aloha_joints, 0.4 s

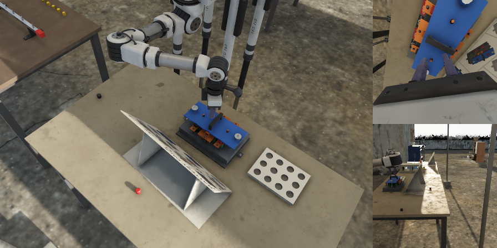R joints 8 98 -82 123 -79 92 -15, 474 325 957, -1 1 -100, 77 64 0, 38. Torso joints 623. Base. Camera 1097 677 1839, -47 -35 -81, -64 77 3
[0.146, 1.707, -1.430, 2.139, -1.373, 1.604, -0.263, 0.35, 0.623, 0.000, 0.000, 0.000]

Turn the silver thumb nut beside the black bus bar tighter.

[0.245, 1.645, -1.384, 2.237, -1.387, 1.664, -1.022, 0.35, 0.623, 0.000, 0.000, 0.000]
